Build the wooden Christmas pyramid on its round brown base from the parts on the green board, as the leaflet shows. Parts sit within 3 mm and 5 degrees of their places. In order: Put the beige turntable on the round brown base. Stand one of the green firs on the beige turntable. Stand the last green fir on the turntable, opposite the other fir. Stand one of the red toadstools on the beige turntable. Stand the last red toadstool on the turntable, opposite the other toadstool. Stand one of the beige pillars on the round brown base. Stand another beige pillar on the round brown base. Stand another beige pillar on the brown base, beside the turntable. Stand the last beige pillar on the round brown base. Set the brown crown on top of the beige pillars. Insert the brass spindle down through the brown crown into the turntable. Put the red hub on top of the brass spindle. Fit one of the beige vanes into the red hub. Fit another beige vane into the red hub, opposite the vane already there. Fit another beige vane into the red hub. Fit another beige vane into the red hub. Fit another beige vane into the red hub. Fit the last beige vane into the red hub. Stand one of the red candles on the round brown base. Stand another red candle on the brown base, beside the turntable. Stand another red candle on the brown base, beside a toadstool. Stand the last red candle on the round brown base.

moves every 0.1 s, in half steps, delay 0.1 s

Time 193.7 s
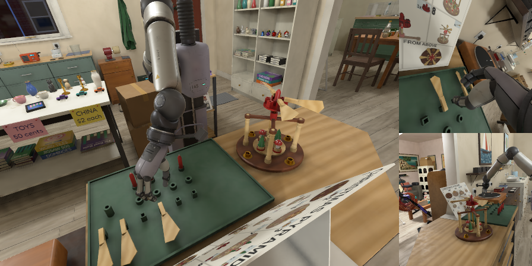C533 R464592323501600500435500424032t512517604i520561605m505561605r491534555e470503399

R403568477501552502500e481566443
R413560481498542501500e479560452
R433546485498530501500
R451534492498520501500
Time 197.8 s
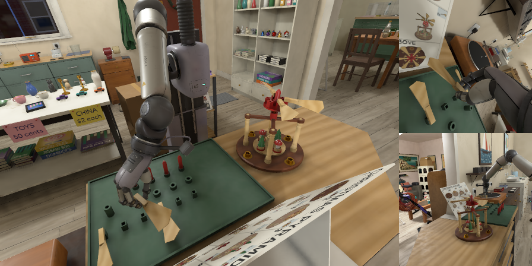C533 R463586319497600502444500417008t513528604i520549606m505549606r491535550e465500400

R582424536499424498500
R579428541499424498500
R579432545499422498500e415466536
R578436549501420496500e403478525
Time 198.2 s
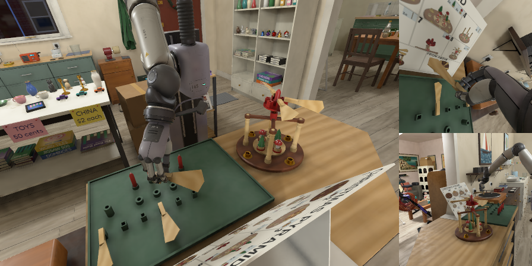C533 R477573325498600500486500401008t513528604i520549606m505549606r491535550e455491409

R575442553501420496500e393494514
R574446557501418498500e394510503
R572452559501418498500
R572456564501418498500
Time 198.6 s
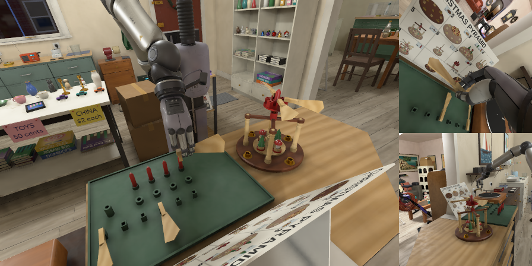C533 R490564335499600500535500406008t513528604i520549606m505549606r491535550e438492411

R570460566503418497500
R569464569503418497500
R568470571503416497500
R568474571504416499500
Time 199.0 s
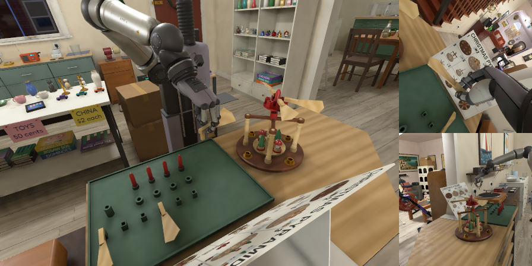C533 R502557346500600500576500435008t513528604i520549606m505549606r491535550e426499406

R568478573504416499500
R570482577504418499500
R568486580504418499500
R569490581504418499500
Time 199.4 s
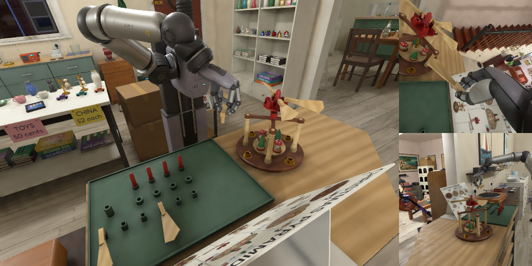C533 R514553359500600501598500479008t513528604i520549606m505549606r491535550e427506399

R569492583504418501500
R570496585504420501500
R571498587504420501500
R571502589504422499500e579520470
